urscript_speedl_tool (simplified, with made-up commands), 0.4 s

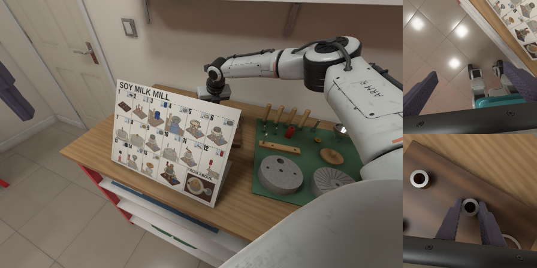R 38 448 625, -8 93 35, 98 0 20, 32. L -298 121 143, 0 100 0, 87 0 50, 128. Base. Head -30 43. Camera 494, 0 68 73, 100 0 0

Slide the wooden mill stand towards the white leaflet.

right: speedl(in_tool([-0.036, 0.037, -0.013, -0.03, 0.00, 0.13]), a=5)
right: rq_move(255)
left: speedl(in_tool([0.000, 0.000, 0.000, 0.00, 0.00, 0.00]), a=5)
left: rq_move(0)
set_base([0.000, 0.000, 0.000])
set_head([0.00, 0.00])
